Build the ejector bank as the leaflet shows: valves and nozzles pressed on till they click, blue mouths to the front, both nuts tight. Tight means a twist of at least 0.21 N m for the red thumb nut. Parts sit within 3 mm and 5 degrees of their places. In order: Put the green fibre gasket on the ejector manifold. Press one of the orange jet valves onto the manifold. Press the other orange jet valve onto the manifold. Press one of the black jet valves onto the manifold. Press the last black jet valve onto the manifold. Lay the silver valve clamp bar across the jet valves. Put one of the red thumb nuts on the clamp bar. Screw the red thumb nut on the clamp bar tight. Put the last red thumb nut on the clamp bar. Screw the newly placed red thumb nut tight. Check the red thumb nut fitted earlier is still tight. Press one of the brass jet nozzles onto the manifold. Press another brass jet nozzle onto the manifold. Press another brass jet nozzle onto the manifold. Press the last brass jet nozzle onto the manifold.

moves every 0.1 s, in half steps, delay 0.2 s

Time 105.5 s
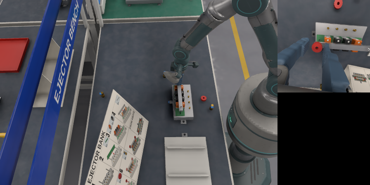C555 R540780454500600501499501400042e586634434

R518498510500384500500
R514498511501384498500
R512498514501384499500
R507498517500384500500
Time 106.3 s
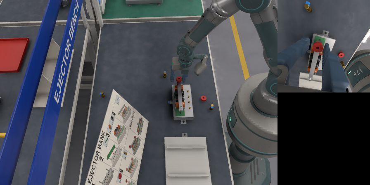C555 R544780459500600500599500514042e588634437

hold
hold
hold
hold
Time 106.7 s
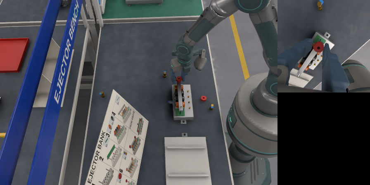C555 R543780459500600500596500529028e588634437

hold
hold
R502498492500546500500
R502498486499594502500
R500498486500610502500
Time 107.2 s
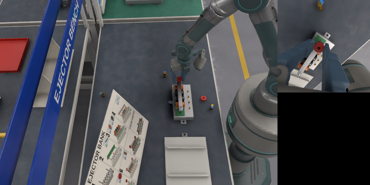C555 R543780459501600500599499516028e588634437

R497498486500608502500
R494498487501610502500
R492498488499610503500
R491498489500610503500
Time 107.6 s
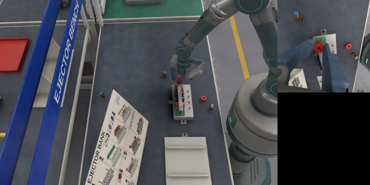C555 R542780456501600501578500438028e587634436

R489498491500610503500
R489498495501610503500
R488498497501610502500
R488498499500610502500
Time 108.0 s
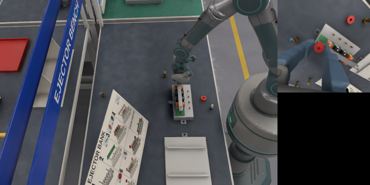C555 R540780455501600500506500400028e586635435

R490498502500610502500
R491498505501610502500
R493498507501610502500
R494498508501610501500
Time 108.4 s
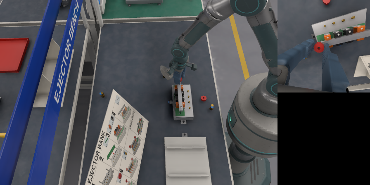C555 R537780456501600500430500429028e585636436

R498498511502610501500
R500498511502610501500
R502498511502612500500
R506498510502612502500
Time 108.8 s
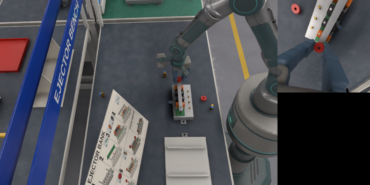C555 R536781459501600500400501504028e584636437

R508498508502610501500
R511498508500610500500
R512498506500610500500
R513498503500610500500
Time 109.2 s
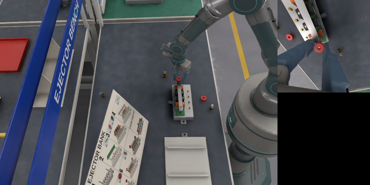C555 R538781461500600500436500577028e585636438

R513498500500604500500
R511498499500578500500
R508498499500550500514
R504498498500524500500
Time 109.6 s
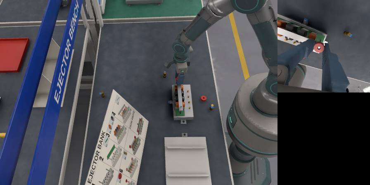C555 R540781462500600500504500600028e586636439

hold
hold
hold
R502498498500500500500
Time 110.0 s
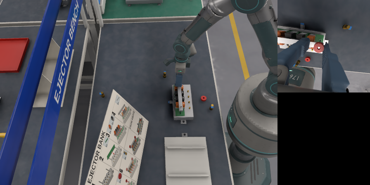C555 R540781462500600500515500599042e586636439

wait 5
R501500496
hold
hold
R500498502500480500500
R497498505500456500500
R490498503500426500500
R484498498500398500500
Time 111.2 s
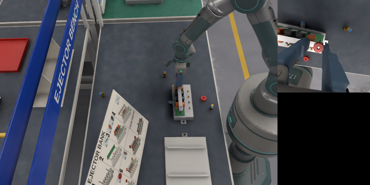C555 R540781463500600500499500600042e586636439

R483498491502386500500
R488498487502384501500
R491496484500384500500
R493496481500384500500
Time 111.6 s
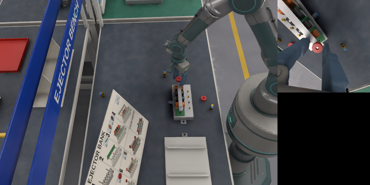C555 R536781461500600501426500568042e584637438

R495498480500384500500
R500498479500386500500
R506498481500386500500
R510498481500384500500
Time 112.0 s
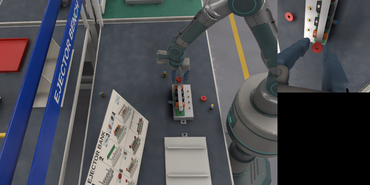C555 R535781458501600501401501487042e583637436

R512498483500384500500
R513498487500384500500
R518498490499384499500
R520498495499386498500
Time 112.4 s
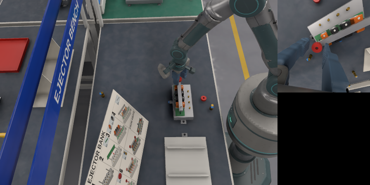C555 R537781454500600501448501415042e584636434

R520496497500386500500
R520498502500384500500
R520498506500384500500
R518498510500384500500
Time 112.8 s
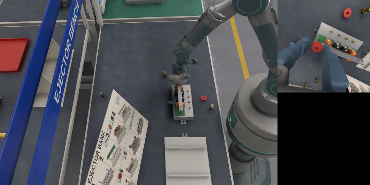C555 R541781454500600501532501405042e586634434

R514498511501384498500
R512498514501384499500
R507498517502384499500
R502498516500390500500
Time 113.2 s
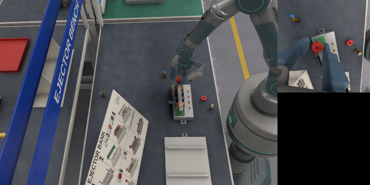C555 R544781456500600500593500464042e588634436

R498496510500418498500
R496496506500450498476
R498498502502476500500
hold
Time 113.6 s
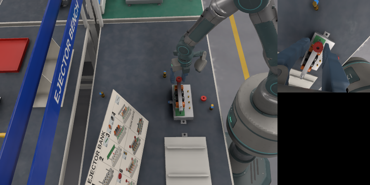C555 R543781459501600500596499526039e587635438

hold
R503498497500500500500
hold
hold
R502498492499546502500
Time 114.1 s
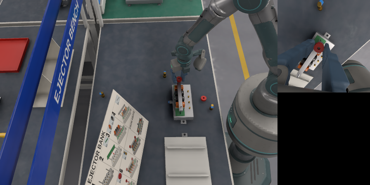C555 R543781459500600501596499530028e587635437

R502498486499594502500
R500498484500610502500
R497498484498610502500
R494498485499610502500
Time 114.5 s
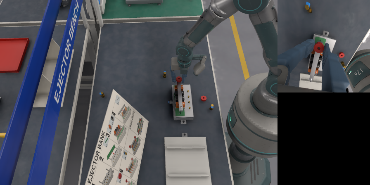C555 R543781458501600501597500475028e587634436

R491498487499610503500
R491498489500610503500
R489498491500610503500
R487498494501610503500
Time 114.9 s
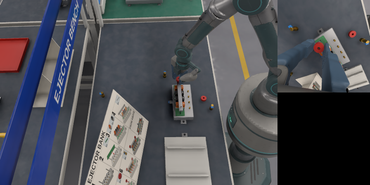C555 R541781455501600501546500411028e586635435

R488498497501610502500
R488498499500610502500
R488498502500610502500
R491498505501610502500
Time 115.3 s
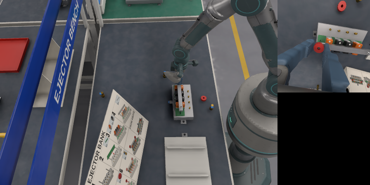C555 R539781455501600500465500406028e585636435

R493498507501610502500
R494498508501610501500
R498498511502610501500
R500498511502610501500
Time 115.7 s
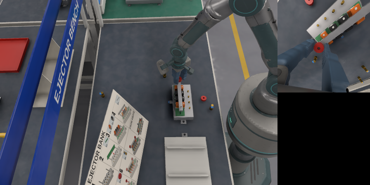C555 R536781457501600500407500463028e584636436

R502498511502610500500
R506496510502610500500
R509496510500610500500
R511496508500612500500
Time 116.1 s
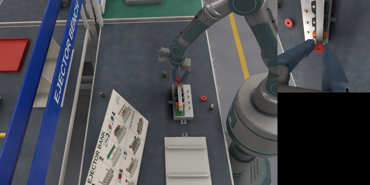C555 R537781460500600500410500544028e584637438

R512496506502610499500
R513496503501610498500
R515496501500606500500
R511496499500580500500
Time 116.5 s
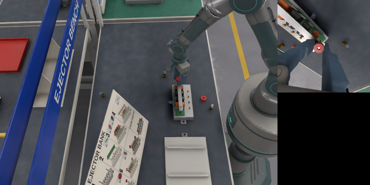C555 R539781462500600500473500596028e585636439

R508496497500548500500
R504496498500522500500
hold
R502496498
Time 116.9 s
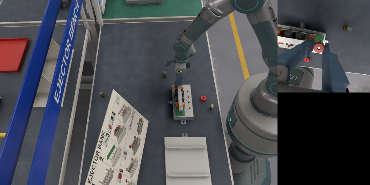C555 R540781462500600500514500599028e586636439

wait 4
R502494498
hold
hold
R502494498500502500510
hold
hold
hold
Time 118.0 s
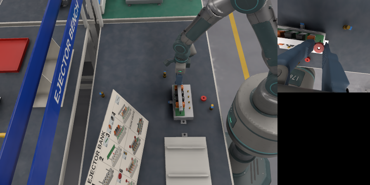C555 R540781462500600500515500599028e586636439

hold
hold
R502488498
R502472500
R504448497
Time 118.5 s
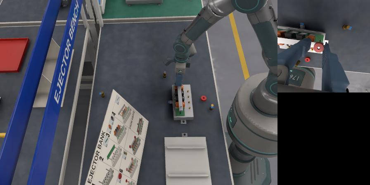C555 R540780462500600500515500599038e587635438

R503432495
R501442496
R499464496
R500484498
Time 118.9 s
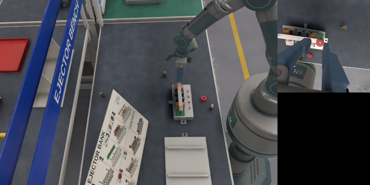C555 R540768462499600501515500599038e595630434

hold
hold
hold
hold
hold
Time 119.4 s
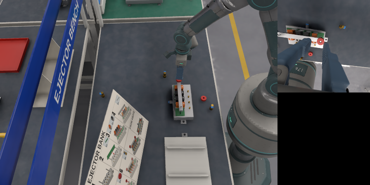C555 R540767462500600500515500599038e596629434

R502498500
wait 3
B499504500
B497515500
B494530500
B492543500
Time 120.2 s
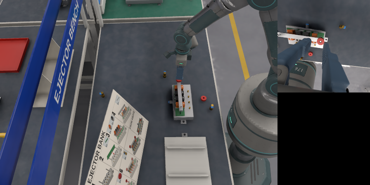C555 R540767460500600500515500599038e596629431

B491551500
B490554500
B490551500
B492543500
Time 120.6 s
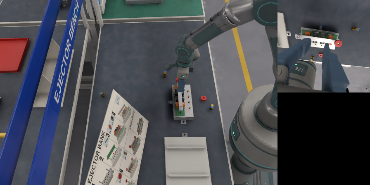C555 R540767437500600500515500599038e596629410

B495530500
B498515500
hold
hold
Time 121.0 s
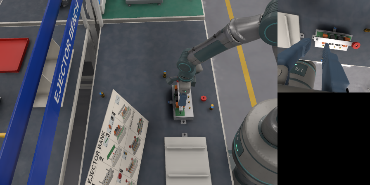C555 R540766423500600501515499599038e595629396

hold
hold
hold
hold
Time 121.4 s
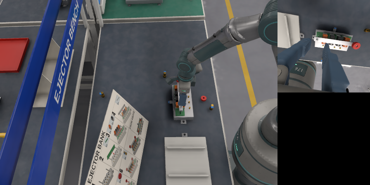C555 R540767424500600500515500599038e596629396

hold
R507502503500490500500
R516510510500478500504
R535524523500458500500
R555538540500440500500
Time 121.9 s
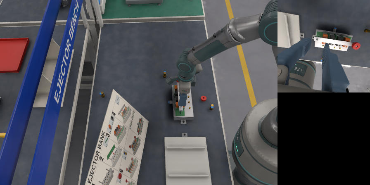C555 R541767425500600500510500599038e595630397

R573548553500430500500
R582552560502428500500
R581552559502426501500
R573554552502426501500
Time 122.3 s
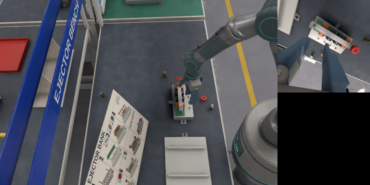C555 R553776434500600499465501594042e596632406

R556552539503432499500
R538548526503440500500
R521538513503458500500
R511528504502480499500
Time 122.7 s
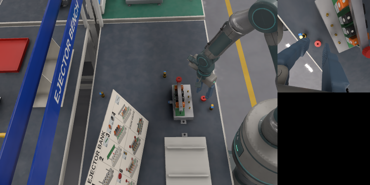C555 R567788445500600499422500563042e595638418

R504516499502492499500
R502506499
hold
hold
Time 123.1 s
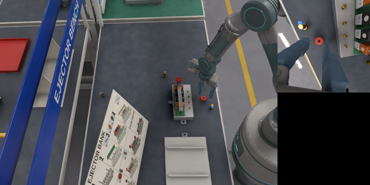C555 R569794446500600500414500550042e593641421

hold
R500500496
R500504493
R501508490500502500500
R500514493
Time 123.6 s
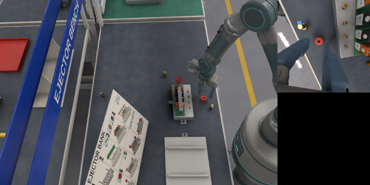C555 R569795446500600500414500551042e592641422

R501522495
R501528497
R502526499
R503522498
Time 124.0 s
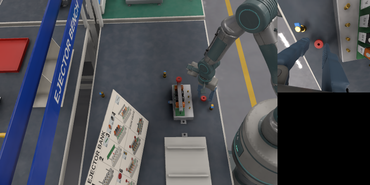C555 R569800445500600500414500551042e589645424

R503516498
R502510496
R502504496
hold
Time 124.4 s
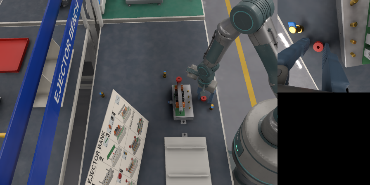C555 R569804445500600500414500551042e587648427

R503498498
R503498498502500499476
hold
hold
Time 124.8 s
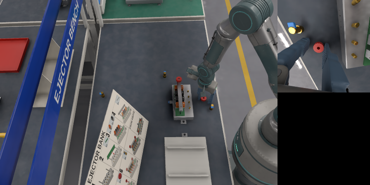C555 R569804444500600500414500551042e587648427

hold
hold
hold
R501488497
R501472497500496500500
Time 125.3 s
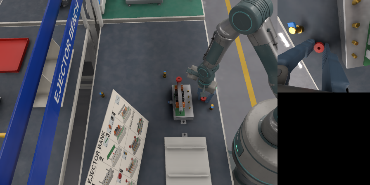C555 R569804444500600500414500551028e587648427

R499444494500478500500
R494420490500456500500
R486404482500430500500
R479400474498410501500
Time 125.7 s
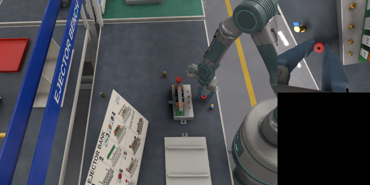C555 R569796444500600501409500541028e592640419

R474404469498402500500
R473414469500400500500
R472442468500400500500
R471470469498400499500
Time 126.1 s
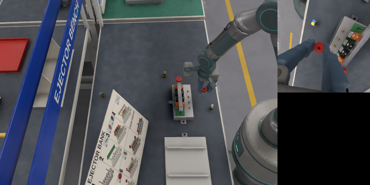C555 R564776439500600501403500475028e603629404

R471488470498400499500
R472494468498400499500
R473498468498400501500
R473498469498400501500
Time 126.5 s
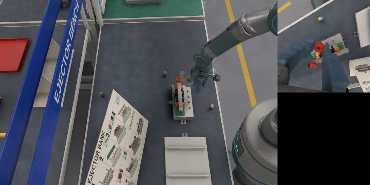C555 R557770432500600501447501415028e602628400

R474498468501400502500
R473498468500400502500
R473498467500400500500
R474498469500400500500
